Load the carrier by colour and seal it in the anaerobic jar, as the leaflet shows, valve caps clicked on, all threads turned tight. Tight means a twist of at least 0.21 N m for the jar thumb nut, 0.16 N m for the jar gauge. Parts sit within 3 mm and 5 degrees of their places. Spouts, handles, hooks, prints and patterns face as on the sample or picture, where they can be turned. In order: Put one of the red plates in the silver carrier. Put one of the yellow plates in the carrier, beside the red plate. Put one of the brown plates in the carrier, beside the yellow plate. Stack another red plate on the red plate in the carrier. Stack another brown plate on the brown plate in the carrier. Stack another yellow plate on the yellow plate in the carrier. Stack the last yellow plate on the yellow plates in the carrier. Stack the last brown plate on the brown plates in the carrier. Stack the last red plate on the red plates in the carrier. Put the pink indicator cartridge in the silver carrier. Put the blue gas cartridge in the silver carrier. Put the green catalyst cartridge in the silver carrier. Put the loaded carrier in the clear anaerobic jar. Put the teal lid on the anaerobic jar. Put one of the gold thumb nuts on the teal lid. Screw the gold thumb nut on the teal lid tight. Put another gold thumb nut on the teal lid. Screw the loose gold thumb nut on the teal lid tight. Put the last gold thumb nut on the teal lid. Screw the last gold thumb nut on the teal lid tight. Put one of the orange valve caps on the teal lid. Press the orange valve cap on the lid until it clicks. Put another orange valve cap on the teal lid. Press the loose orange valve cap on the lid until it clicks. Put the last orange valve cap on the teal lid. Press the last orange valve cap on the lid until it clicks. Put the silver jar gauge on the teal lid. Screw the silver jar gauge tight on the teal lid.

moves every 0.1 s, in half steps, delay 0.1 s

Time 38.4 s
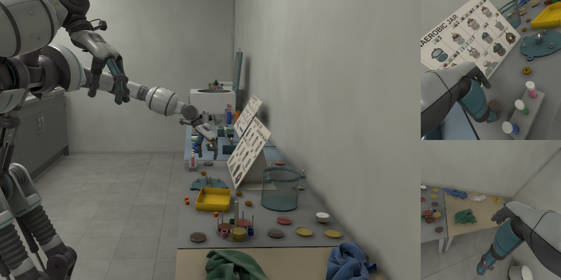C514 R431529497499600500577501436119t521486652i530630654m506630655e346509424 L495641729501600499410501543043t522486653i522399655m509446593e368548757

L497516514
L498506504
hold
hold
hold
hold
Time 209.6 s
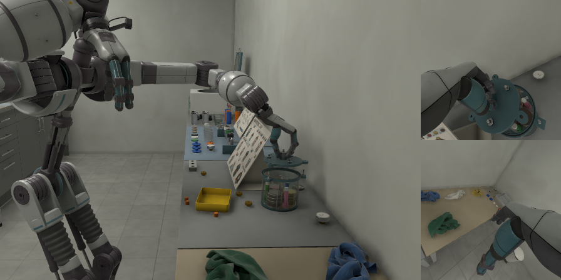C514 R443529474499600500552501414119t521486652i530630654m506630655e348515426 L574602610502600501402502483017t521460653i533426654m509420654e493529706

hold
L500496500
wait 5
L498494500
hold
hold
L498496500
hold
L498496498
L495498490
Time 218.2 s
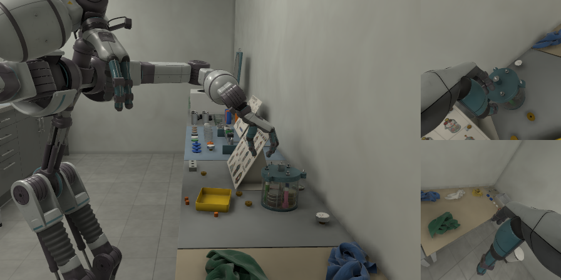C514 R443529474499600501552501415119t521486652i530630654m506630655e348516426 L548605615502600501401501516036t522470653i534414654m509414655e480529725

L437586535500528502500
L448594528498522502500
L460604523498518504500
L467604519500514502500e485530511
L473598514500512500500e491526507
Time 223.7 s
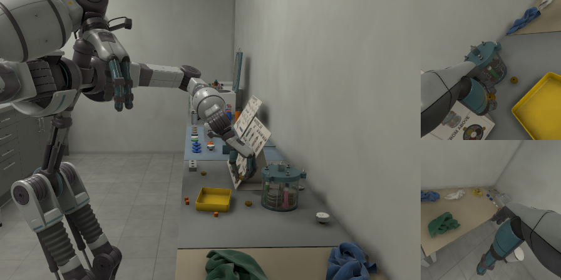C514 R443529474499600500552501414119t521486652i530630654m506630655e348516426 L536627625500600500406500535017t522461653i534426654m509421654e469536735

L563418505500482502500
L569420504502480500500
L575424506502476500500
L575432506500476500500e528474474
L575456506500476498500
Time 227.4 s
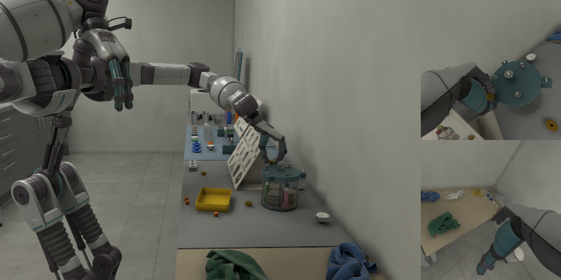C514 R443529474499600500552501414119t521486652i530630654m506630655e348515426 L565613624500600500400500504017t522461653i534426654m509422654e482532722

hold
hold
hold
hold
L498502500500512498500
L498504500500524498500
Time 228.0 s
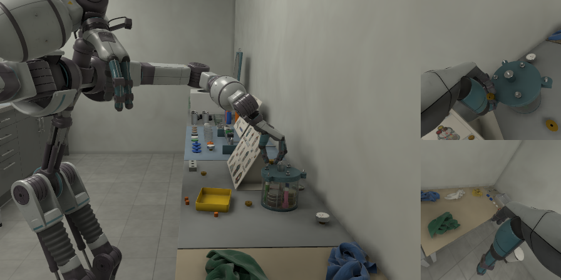C514 R443529474499600501552501414119t521486652i530630654m506630655e348515426 L565613624500600500400500507017t522461653i534426654m509422654e481532723

L498504502500536500500
L498504502500546500500t500489497i499504499m500506497e484490519
L498504502500556500500t500496499i500501499m500502499e485480517
L498504502500562502500t500501500i500499500m500500501
L498504502500564502500m500501500
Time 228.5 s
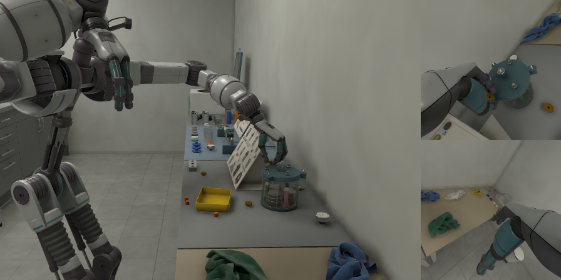C514 R443529474499600501552501414119t521486652i530630654m506630655e348515426 L564613624500600501412500547018t522461653i534425654m509421654e478529727

L500504502500562500500i500501500m500501500
L500502502498554500500i500501500m500501499
L500500502498516500500t499502500i500498500m500498500
L500498500498472502500t499505500i500495500m500495500
L500498498500444502500i500494500m500495500e498518502
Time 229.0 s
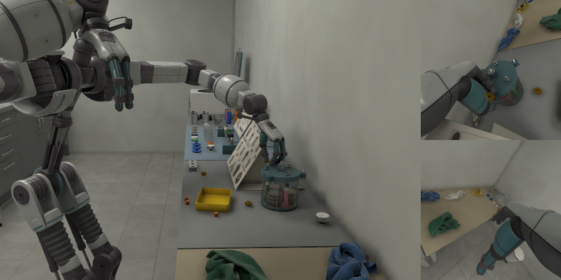C514 R443529474499600500552501414119t521486652i530630654m506630655e348515426 L564613624500600500426500567024t522464653i534422654m509418654e477529728

L502498498500434500500t500503500i500496500m500497500e500542498
L502502498500430498500i500497500m501500500e502556494
L504498498500422498500i499498500m500501500e510560479
L502500498500410498500
L502500498502400500500
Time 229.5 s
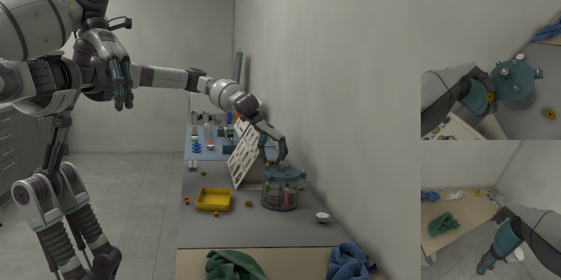C514 R443529474499600500552501414119t521486652i530630654m506630655e348515426 L565613624499600499400499507030t522467653i534417654m509416654e479541724

L502500496502392500500
L502500496502392500500t499498500i500501500m500502500e561524411
L502502498504410500500t499496500i500504500m500504500
L502500500504436500500t500496500
L500498500504466502500t500499500i500501500m501500500
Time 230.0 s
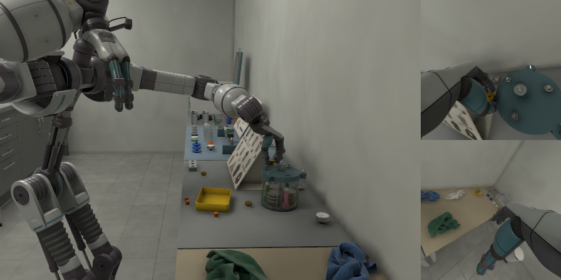C514 R443529474499600500552501414119t521486652i530630654m506630655e348516426 L565613624501600499426500432024t521464653i533420654m509419654e491547707

Lt500497500i500501500m500501500
Lt501491498i500503499m500504499
Lt501485496i499506498m499507497
L500500500500508500500i499506498m500507497
L500500502500528500500i499506499m500507498
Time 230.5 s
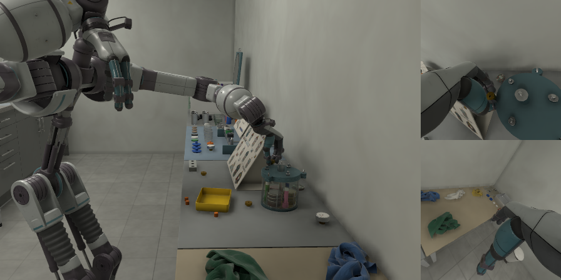C514 R443529474499600500552501414119t521486652i530630654m506630655e348516426 L565613624500600500429500430019t522460652i533422654m509421654e491547705

L498500502500554500500e472482550
L496500502500584500500
L496500502500604500500e443470589
L498500502498608500500t500489497m500506498
L498500502498602500500t500491497i499505498m500505498
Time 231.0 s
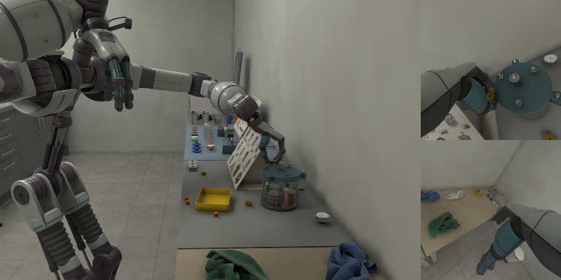C514 R443529474499600501552501414119t521486652i530630654m506630655e348515426 L565613624500600502400500494019t522461653i533422654m509421654e481542721

L498500502496590500500t500491498i499504499e460474551
L498502502496580500500t500492498
L498500500498572500500t500490498
L498502500498568500500
L500502500498564502500e498490504
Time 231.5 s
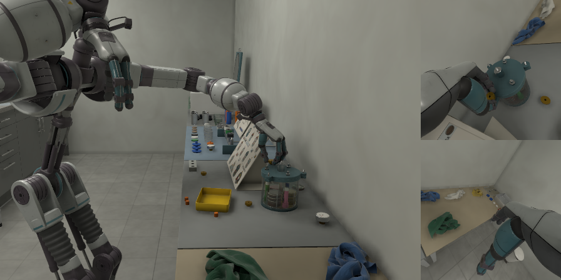C514 R443529474499600501552501414119t521486652i530630654m506630655e348515426 L564613625501600501420500560019t521461653i533422654m509421654e475538729

L500500500498540502500t500495498i500502499m500503499
L500500500498494500500t501500500i500501500m500501500
L498500498498454500500t500501500i500499500m500499500
L498502498498434500500e498530496
L500502498500428500500t500501500i500498500m500499500e501554488
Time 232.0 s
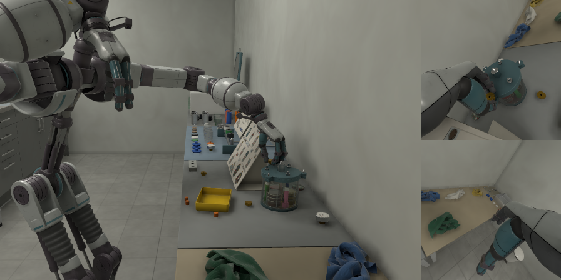C514 R443529474499600501552501414119t521486652i530630654m506630655e348516426 L564613624500600500415500553022t521462653i533421654m509418655e475539729

L502502500500422500500i500498500e506572477
L504500500500410500500t500503500i500497500m500499499e519574460
L502500498500396498500t500501500i500499500m500501499
L504498498502388498500i500501500
L502498496504386500500i501501500m500501500e559536407
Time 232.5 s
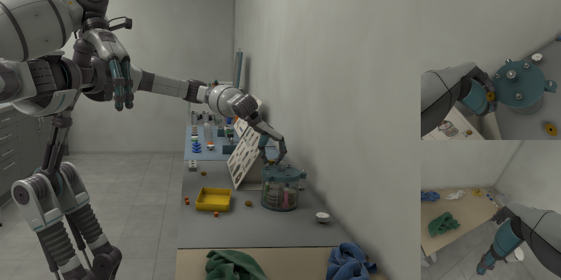C514 R443529474499600500552501414119t521486652i530630654m506630655e348515426 L564613624499600499401499484025t521464653i533419654m509418654e478552722

L502498496504404500500t500498500i501503500m500504500
L504498498504432500500i500501500m499500500
L500500502504484500500t501494498i499502499m500502499
L498500502504532500500t501489497i499504498m500504498e488486527
L498498504502576498500t501487496i499505498m500505498
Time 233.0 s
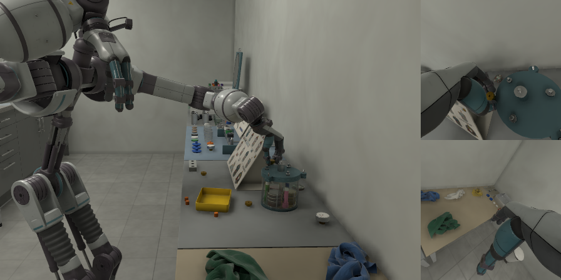C514 R443529474499600501552501415119t521486652i530630654m506630655e348515426 L565613624499600500422500437021t522461652i533421654m509419654e488559706

L498498502500602498500t500489497i499505499
L498496502498610500500t500489497e445464587
L500496504498606500500i499505499m500505499
L500498502498594498500i499506499e462458555
L500498502498584498500t499489497
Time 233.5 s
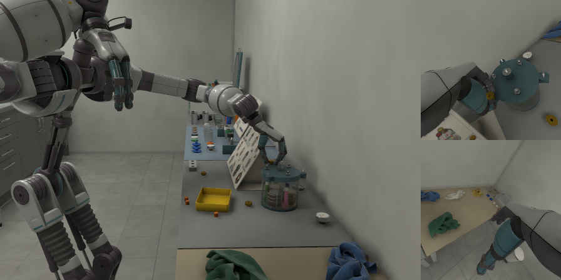C514 R443529474499600501552501415119t521486652i530630654m506630655e348516426 L564613624500600502403499526019t523460652i533421654m509420654e475549726

L500498502496576500500
L500498502496570502500
L502498500498564502500t500488497i500506498m500506498
L502498500498536500500t500494499i500503499m500503499
L500498498498490500500t501500500i500499500m500501500e500492502
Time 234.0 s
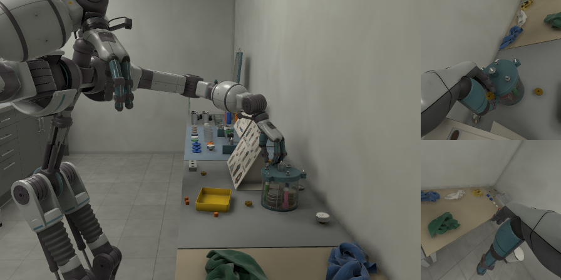C514 R443529474499600500552501414119t521486652i530630654m506630655e348515426 L564613625500600501432500573019t522461653i534422654m509420654e474546729

L500498498498450500500t500500499m500499500e498506500
L500500496500430500500i499498500m500499500e497538492
L500500498500424500500t500500499m500499499e499568482
L502500498500414498500t500501500i500498500m500499499e505588463
L504502502500400498500t500502500i500498500m500499499e520584444
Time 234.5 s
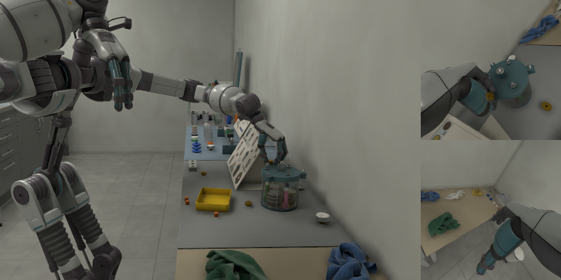C514 R443529474499600501552501414119t521486652i530630654m506630655e348515426 L564613624499600500405499533022t522461652i533420654m509417654e473552728

L502500500502388500500t500502501i501499500m500501500
L502500498502384500500t500498500i500502500m500502500
L504498496504392500500t500492498i500504499m500505499
L502500498504414500500t501488497i499506499m500506498e545530412
L500500500504452500500t500503501i500498501m500498501
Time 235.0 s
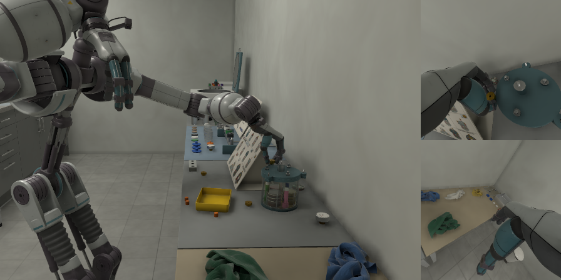C514 R443529474499600500552501414119t521486652i530630654m506630655e348515426 L565613624500600498421499438019t521460652i533421654m509420653e483570706

L500500502504504500500t501499500i500501500m500501500
L500500502504550500500t502493499i500503499m500503499
L498500502502588500500t501488497i499506498m500506498e460466581
L498500502500608500500
L498498502498614498500t500489497i499505499m500506498
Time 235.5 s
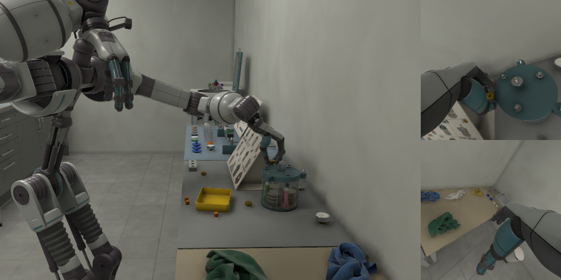C514 R443529474499600501552501415119t521486652i530630654m506630655e348515426 L565613624499600501404500471018t522459652i533422654m509420653e481567712

L498498502498608498500e456446576
L498498502498596498500
L500500502496586500500
L500500500496578502500
L500498500496568500500
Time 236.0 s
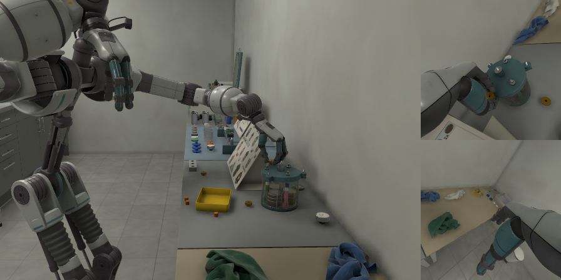C514 R443529474499600501552501414119t521486652i530630654m506630655e348515426 L564613625500600501420499559018t522459652i533423654m509420654e472556728

L500498500498544500500t500494498i500502499m500504499
L500498498498498500500t500499500i500501500m500501500e502492502
L500500496500456500500t500501500i500499500m500499500e498506500
L500500496500430500500e493540491
L500500498500420500500t501500500i500498500m500499500e494576472
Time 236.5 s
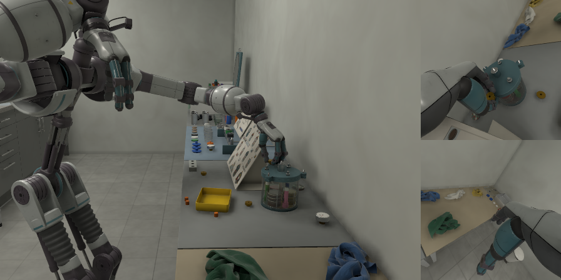C514 R443529474499600500552501414119t521486652i530630654m506630655e348515426 L564613624500600500419500559021t521462653i533422654m509419654e472555728

L502500498500408500500t501500500i500498500m500499500e500606448
L504502502500394500500t501501500i500498500m500498500e516602426
L504502500502384498500t501499500i500501500m500501500
L504498500504380498500m500502499
L502496498504392498500t500500501i500498501m500503501
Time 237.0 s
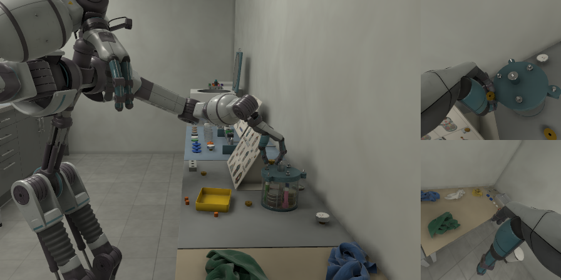C514 R443529474499600500552501414119t521486652i530630654m506630655e348516426 L565613624499600498406499465023t522462653i533420654m509418654e476580710

L500498500504414500500t500502501m500504501e539530409
Lt500501500i500499500m500500501
L500498502504506500500t500495498i500503499m500501498
L500500502504556498500t501489497i500506498m500504497
L498498502502592498500t501486496i499507498m500506497e463462591
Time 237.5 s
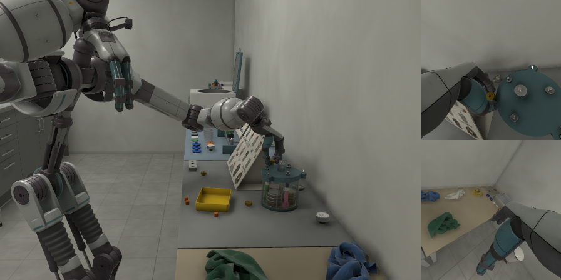C514 R443529474499600501552501414119t521486652i530630654m506630655e348515426 L565613624500600500415500447020t522461652i533421654m509419654e479582703

L496498504500610500500
L498498504498614500500e454446598
L500498504498608498500e465438583
L500498502496596498500
L500498502496586500500
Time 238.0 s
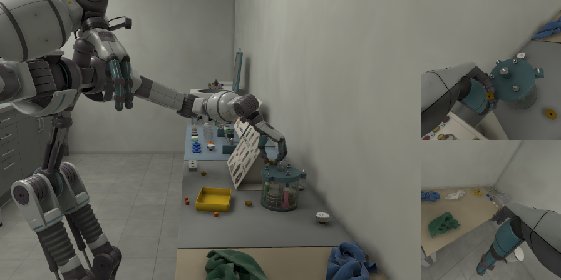C514 R443529474499600501552501414119t521486652i530630654m506630655e348515426 L564613624500600502405499530018t523459652i533422653m509419654e471571721

L500498502496578500500
L500498502496568500500t500490497
L502498500496532500500t500495499i500502500m500503500
L502498498498484500500t501500500i500499500m500500501
L500498496500444500500t500500499m500499500e494522495
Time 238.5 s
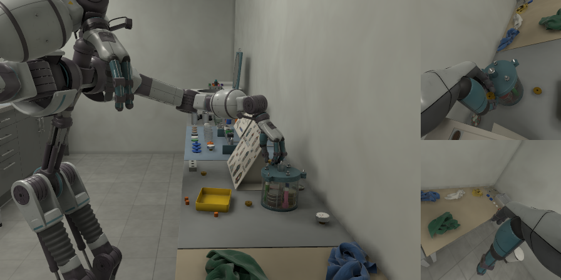C514 R443529474499600500552501414119t521486652i530630654m506630655e348516426 L564613625500600500428500569019t522460653i533422654m509419654e469566726

L500500496500422500500t500500499e492562473
L502500498500410500500i500498500m500499499e492598447
L502502500500398500500t500501500m500499499
L502500500502390500500t499504501i501498501m500499500
L504498500504384500500t500501501m500501501
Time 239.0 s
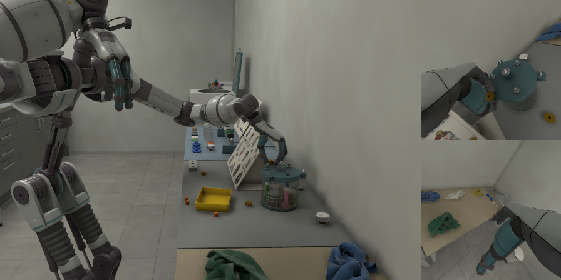C514 R443529474499600500552501414119t521486652i530630654m506630655e348515426 L564613624499600499400499507023t522462652i533419654m509417653e468581718

L502498498504384500500t500495500i500502500m499503500
L502498498504400498500t501488497i499505498m499506498
L502498498504424498500t500500501i500502500m500501500
L502498500504456500500t501502501i500499501
L500496502504482500500t501496499i500502500m500501500
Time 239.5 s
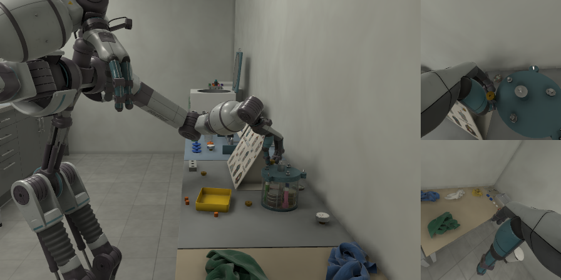C514 R443529474499600500552501414119t521486652i530630654m506630655e348515426 L565613624499600499428499430022t521462653i534419655m509419654e478593692

Lt501489497i499505499m500505499
Lt501486496i499506498m500506498
L500498502502502500500
L502498502500520500500t501487496i499507498m500506498
L502498502500544500500
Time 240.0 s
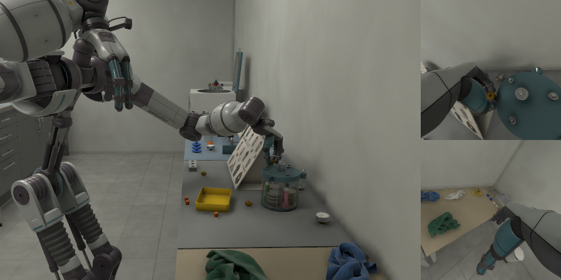C514 R443529474499600501552501414119t521486652i530630654m506630655e348515426 L565613624499600500426500433019t521460653i533421654m509421654e478592692

L500496502500576498500i499506499e471470587
L500498502500602498500t501487497m500504499
L500498502498614500500t501488497
L500498502496614500500t501489498i500504499m500503499e460446598
L500498500496606498500t501491498e473436584
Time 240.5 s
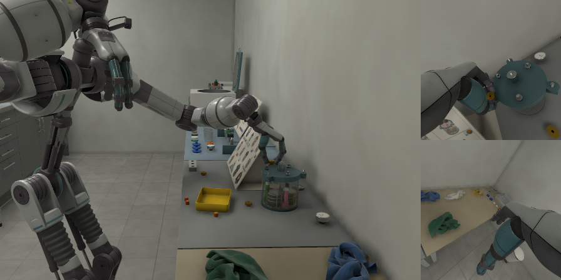C514 R443529474499600501552501414119t521486652i530630654m506630655e348515426 L565613624499600502400499501019t521461653i533421655m509421654e471585710

L500498500496596498500t500493498i500503499m500502499
L500498500496588500500t500495499i499501500m500501500
L500498500496576500500t500497499m500500499
L500498500496552500500t500498500i500501500m500501500
L500498498496504500500t500499500i501501500m500501500
